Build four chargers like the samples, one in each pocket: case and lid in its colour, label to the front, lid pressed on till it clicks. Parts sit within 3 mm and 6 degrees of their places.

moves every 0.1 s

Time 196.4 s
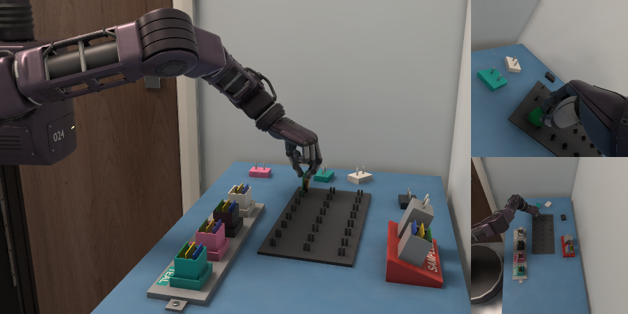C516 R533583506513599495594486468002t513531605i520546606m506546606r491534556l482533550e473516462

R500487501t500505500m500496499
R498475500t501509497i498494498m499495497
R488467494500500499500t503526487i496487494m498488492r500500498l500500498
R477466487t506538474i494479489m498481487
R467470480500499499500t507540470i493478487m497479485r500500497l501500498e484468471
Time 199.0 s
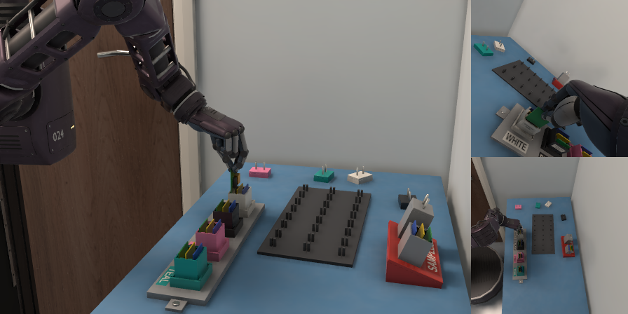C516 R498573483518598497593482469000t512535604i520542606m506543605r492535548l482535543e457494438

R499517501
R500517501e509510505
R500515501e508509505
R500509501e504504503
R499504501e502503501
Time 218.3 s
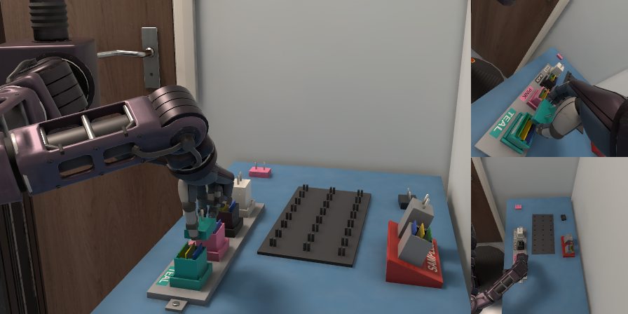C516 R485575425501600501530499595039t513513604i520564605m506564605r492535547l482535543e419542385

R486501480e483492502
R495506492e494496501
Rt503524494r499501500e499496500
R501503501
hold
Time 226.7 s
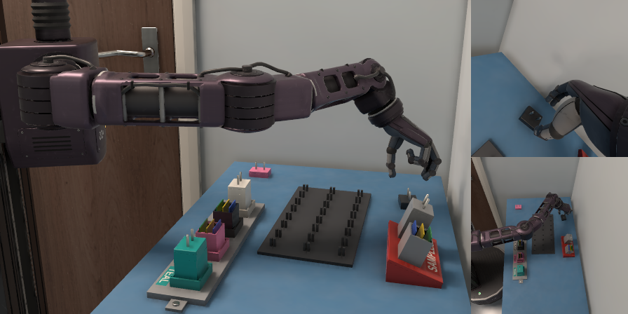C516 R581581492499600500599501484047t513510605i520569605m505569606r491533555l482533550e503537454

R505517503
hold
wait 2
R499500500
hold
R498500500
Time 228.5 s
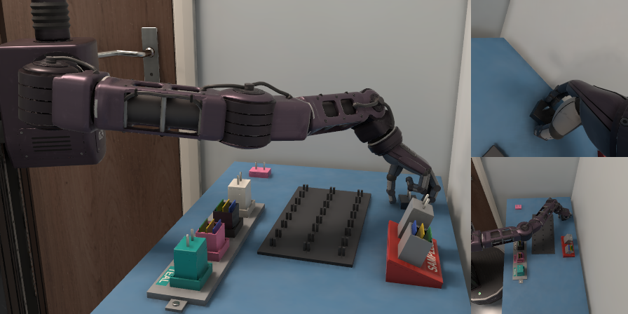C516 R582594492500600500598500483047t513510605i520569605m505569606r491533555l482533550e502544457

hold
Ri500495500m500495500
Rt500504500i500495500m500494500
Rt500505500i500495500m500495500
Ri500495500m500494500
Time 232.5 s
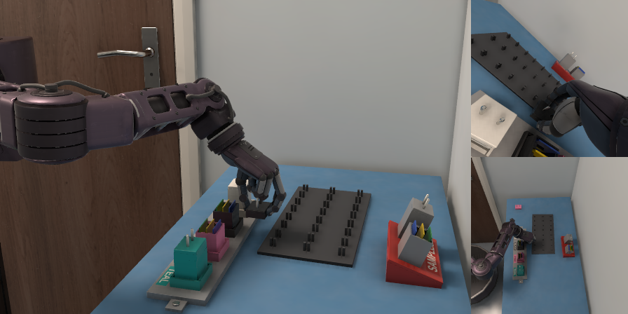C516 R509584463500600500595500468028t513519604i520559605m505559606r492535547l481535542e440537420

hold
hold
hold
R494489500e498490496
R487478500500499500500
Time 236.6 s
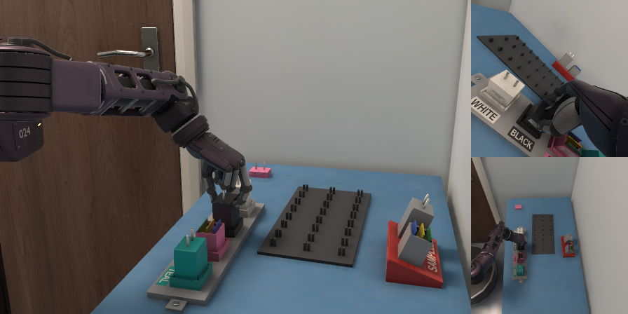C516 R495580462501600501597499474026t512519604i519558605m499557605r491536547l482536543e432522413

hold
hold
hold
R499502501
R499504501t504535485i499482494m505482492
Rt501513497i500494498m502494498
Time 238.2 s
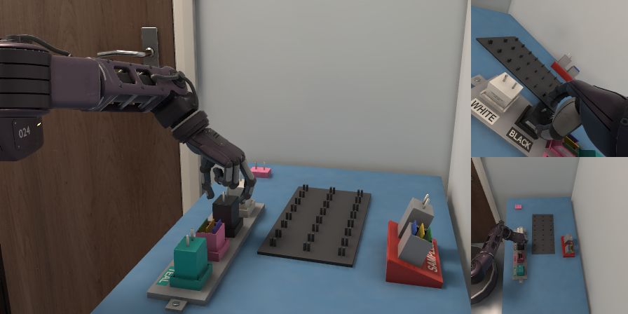C516 R495577463501600501597499474045t513510604i520568605m504568605r491535554l482533549e432520414

R507478533l500500501e517469528
R511487547500501501500r500500501l500500501e526472541
R513493554e529479548
R513498557500501500500e528481554
R513501558e526489555
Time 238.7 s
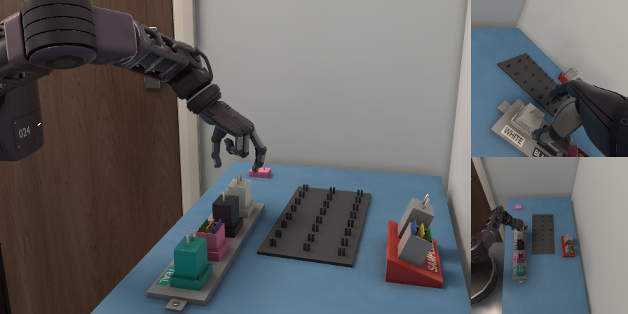C516 R500571484500600501596500473058t513504604i520575605m506575605r491534555l482532550e443507434

R513504557e524497554
R512506556500501500500
R512507557
R512508557
R513510557
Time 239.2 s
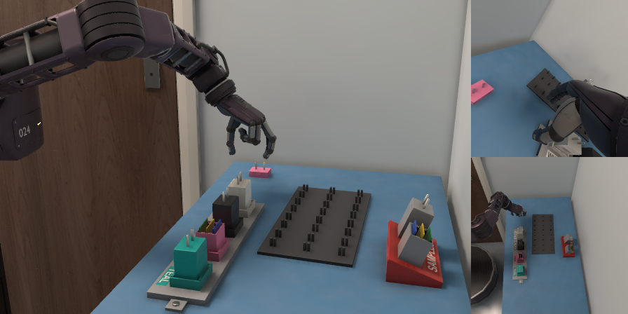C516 R506574512500600501596500472058t513504604i520575605m506575605r491534555l482532550e454510460

R513512556e511527554
R512515555500501499500e508538551
R511517551e504544547
R508518539e501537540
R505517524e499526527
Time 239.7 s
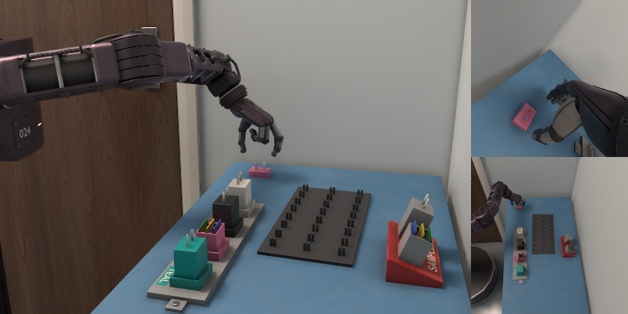C516 R512581537500600500596500471058t513504604i520575605m506575605r491534555l482532550e457526485

R502511511500500499500e499514514
Re500506505
R500500500
hold
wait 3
R499499499
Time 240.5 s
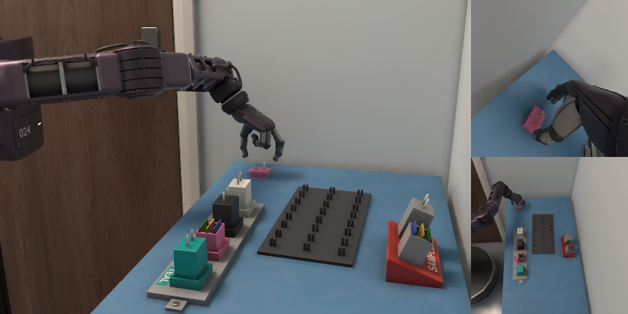C516 R513584540500600500596500470058t513504604i520575605m506575605r491534555l482532550e456530488

hold
hold
hold
R500509500
R499519500
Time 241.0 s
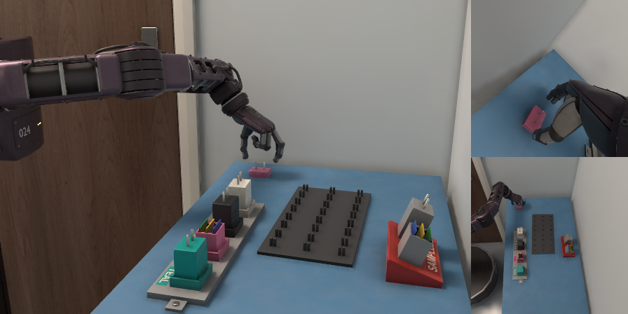C516 R513585540501600500596500470058t513504604i520575605m506575605r491534555l482532550e456530488

R499524501
R499520500
R499512500e500515500
hold
R499501500
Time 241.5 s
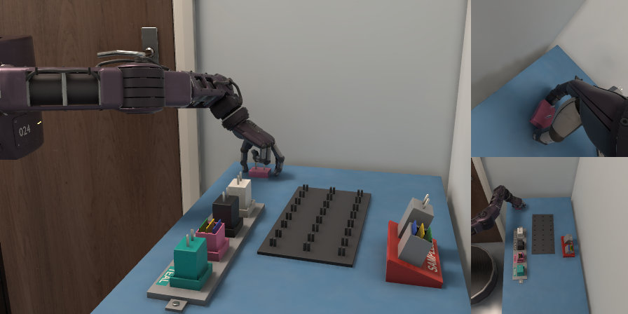C516 R513593540500600500596500470058t513504604i520575605m506575605r491534555l482532550e456537488

Rt500507500i500494500m500495500
hold
Rt500507500i500494500m500495500
Rt500505500i500495500m500495500
Rt500504500i500495500m500495500
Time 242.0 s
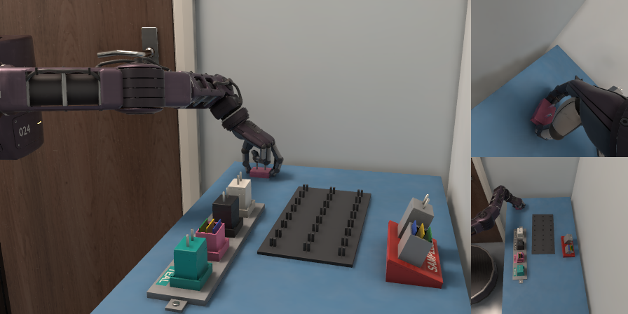C516 R513594540500600500596500470044t513512604i520568605m506569605r491534555l482532550e456537488

Rt500504500i500495500m500495500
Rt500499500i500501500m500495500
Rt501507500i500497500m500497499
Rt501517498i499493499m500494498r500500497l501501498
Rt502525495i499489498m499491497
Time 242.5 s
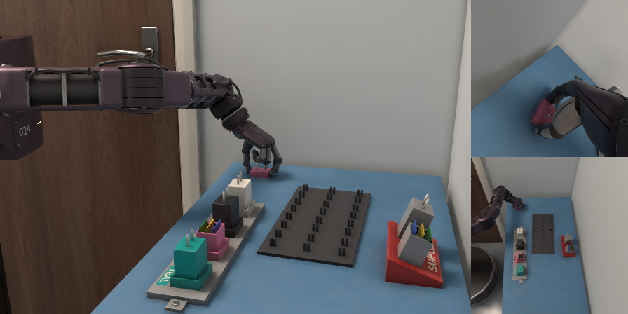C516 R513593540500600500596500470040t513513604i520565605m506565605r491534554l482533549e456537488

R499498500t501523495
R499490500t501523494i499487498m499488497r500500498l500500498
R499480498500499500500m500488497r500500498
R496471488500494500500r500500498l500500498
R493467475500488500500
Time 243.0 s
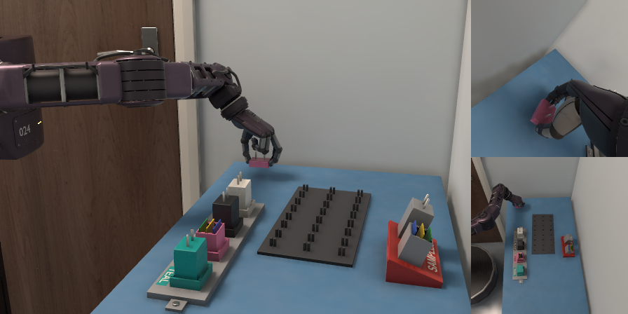C516 R513587538500600500596500473039t512514604i520565605m505565605r491534551l482533546e457534484

R490470463500483500500i499488498r500500498l500501498e503470442
R489477458500481501500e497466439
R487483456500480501500e493472440
R487485457500479501500t502523495r500501498l500501498e489482441
R488488457500479500500e486490443
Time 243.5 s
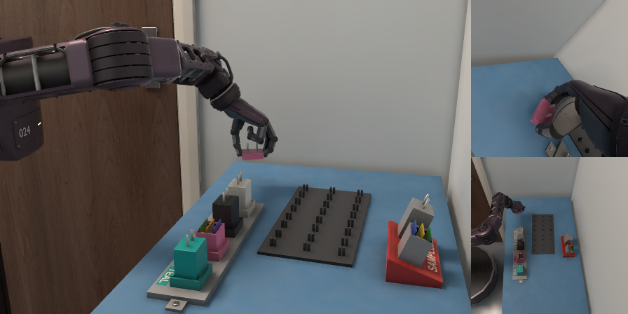C516 R507575516500600500600500509039t512514604i520565605m505565605r492535548l482535543e456521455

R488489457500480500500
R488490457500480501500
R488491457500479501500r500501499
R489492458499479501500
R489493458499480500500
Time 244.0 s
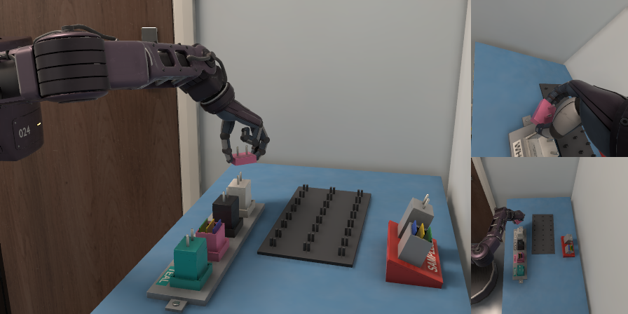C516 R502571494500600500590500543039t512514604i520565605m505565605r492536547l481535543e445520430

R488494459500480500500
R488494458500480500500e472506465
R488495457500479500500e472506469
R489496457500479500500e475509474
R489497458500479500500e477510478
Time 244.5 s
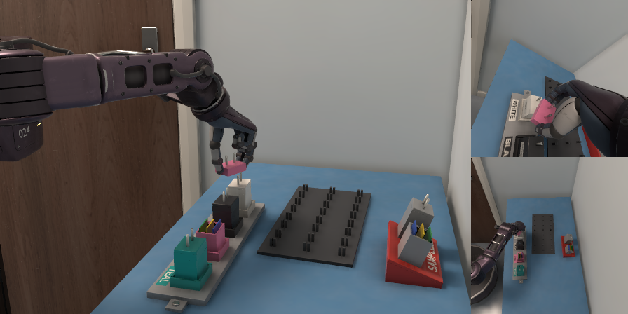C516 R496569473500600501571499571039t512514604i520565605m505565605r492536547l481535543e432523413

R489498458499479501500
R488500458499479500500
R488501458500479500500
R488503457500479500500
R489507459499479500500e489504493
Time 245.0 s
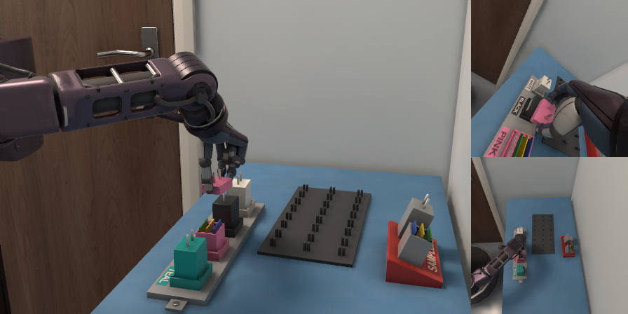C516 R491569451500600501542499591039t512514604i520565605m505565605r492536547l481535543e423529405

R490513465499482500500e492505495
R493517473499486500500
R496517485
R498513495499497500500
R499506501
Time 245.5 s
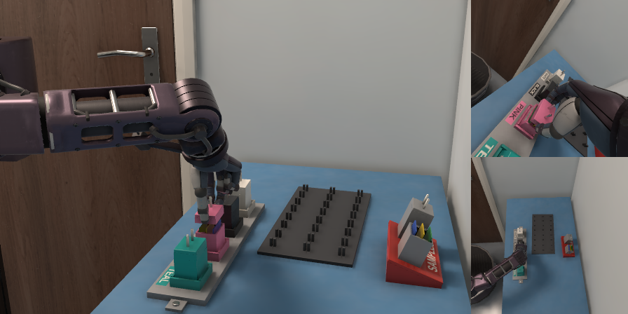C516 R488577442500600500527500596039t512514604i520565605m505565605r492536547l481535543e421532404

R499502501
hold
hold
R500502501500501501500
R501504502500502502500
R500508502
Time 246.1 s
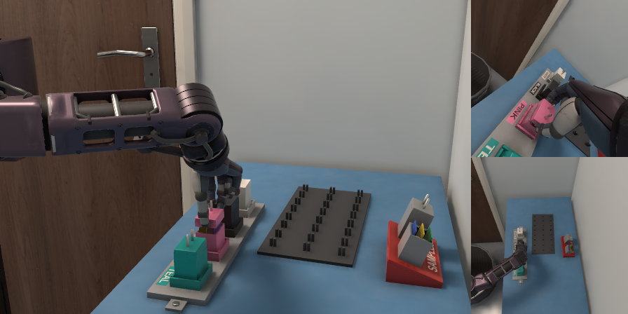C516 R489578442498600500528500596039t512514604i520565605m505565605r492536547l481535543e421533404

R500510501t503524494m500489497
R499508501
hold
R499502501
hold
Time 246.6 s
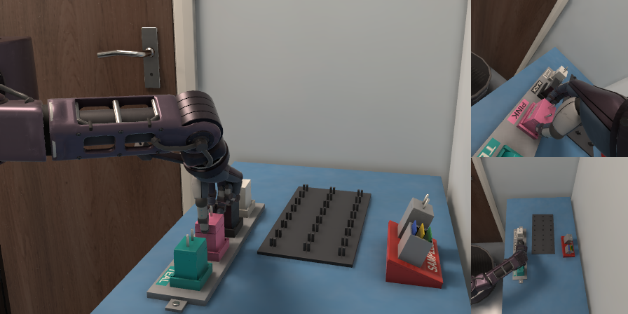C516 R489580442498600500528500596039t513514604i520565605m506565605r492536547l481535543e421534404

hold
R500506501t504535488i498482496m499483495
R500510501t506544480i497476493m499478492
R500513500t506545479
R500515500
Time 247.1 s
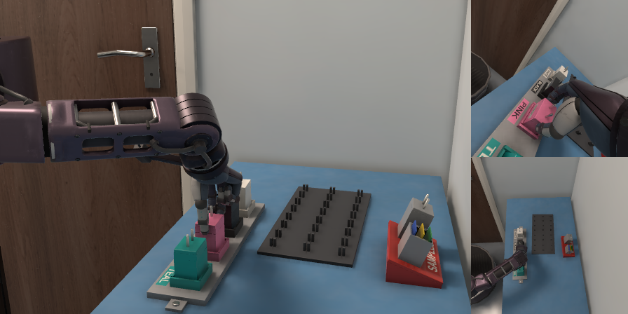C516 R489581442499600500529500596037t513514604i519564605m506564604r492536547l481535543e421534404

R500515500t505544480m498478492
R500512500
R500504500
R501495500
R501494500
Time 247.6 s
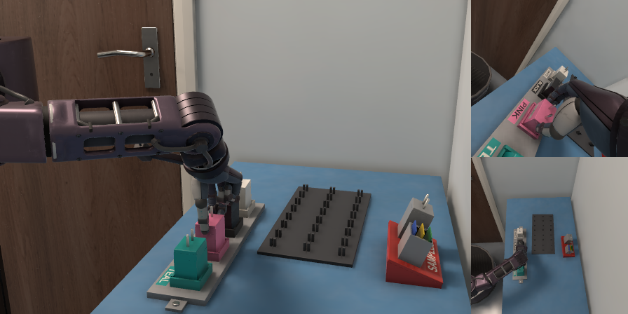C516 R489580442498600500528500596038t512514604i518564605m504564605r492536547l481535543e421534404

hold
hold
hold
hold
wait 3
R499498502
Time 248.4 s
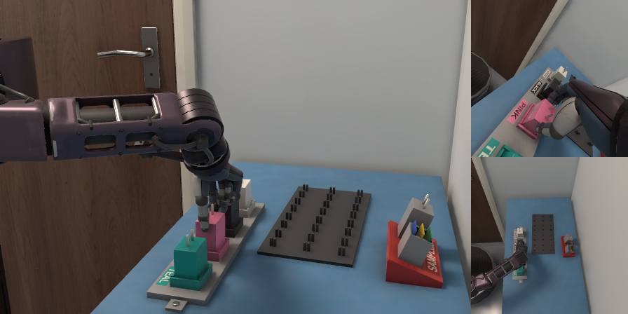C516 R489580442498600500528500596038t512514604i518564605m504564605r492536547l481535543e421534404

hold
hold
hold
R500502501
R500505501t503536488i500482496m501483495
Rt501513498i500494499m500494499
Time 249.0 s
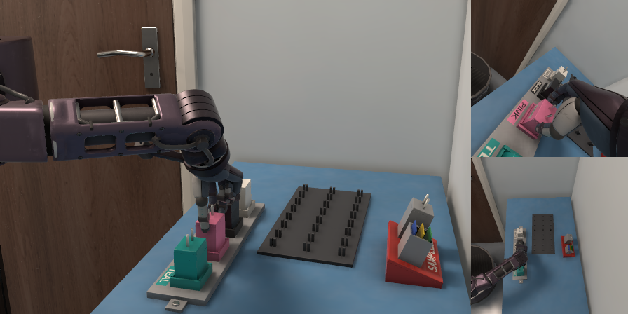C516 R489580442498600500528501596038t512514604i519564605m504564605r492536547l481535543e421534404

Rt500499500i500501500m499501500
Rt500497500i499503500m499503500
Rt500496499i499505500m499505500
Rt501491499i500511500m501510500r500500503l500499503
Rt501493500i501507500m501506500r500499503
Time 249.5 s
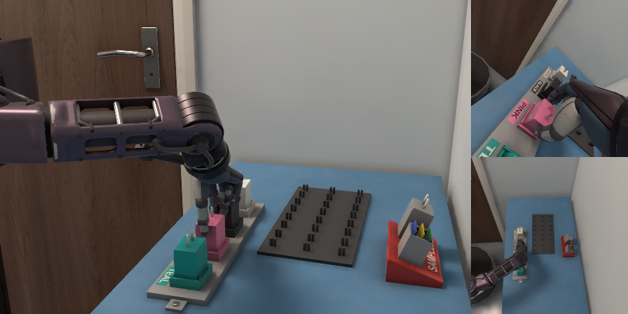C516 R489581442498600500528500596050t512508604i518571605m504570605r492536548l481535543e421534404

Rt500497500i501501500m501502500r500498506l501498505
R499497501t500501500i501498500r500499503l500500503
R499487501t500502500r500500503l500500502e499492500
R499475501r500500502l500500501e500488500
R499464501r500499502l500500501e501485501
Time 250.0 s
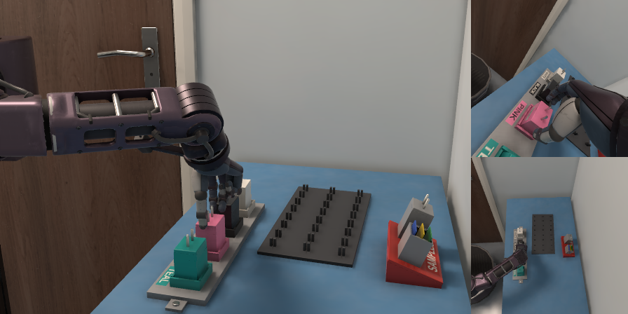C516 R489576442498600500528500596055t513506604i520573605m505573605r492534553l481534548e421532404

R499461501r500500502e500486501
R500466501l501500501e501486502
R500475501r500500501l501499501e501487502
R499487501e500492501
hold
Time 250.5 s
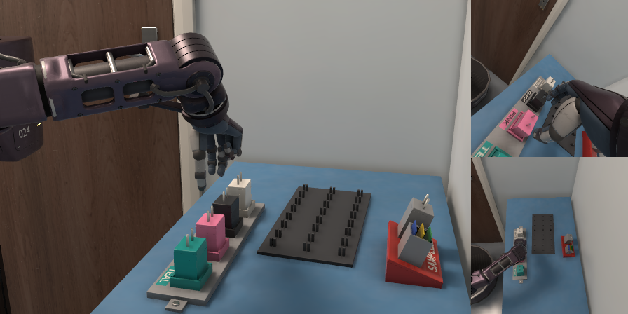C516 R489563442498600500528500596054t513506604i520573605m505573605r492534555l482533549e422526405

hold
hold
hold
R500499501
hold
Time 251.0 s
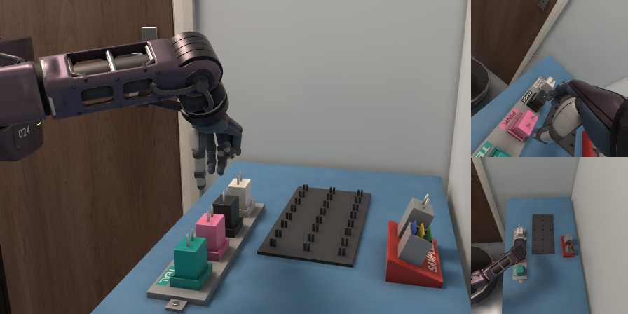C516 R489562442498600500528500596054t513506604i520573605m505573605r492534556l482533550e422525405

hold
hold
hold
hold
hold
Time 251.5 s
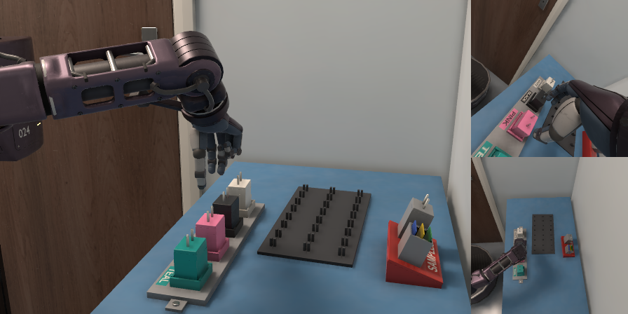C516 R489562442498600500528500596054t513506604i520573605m505573605r492534556l482533550e422525405

done
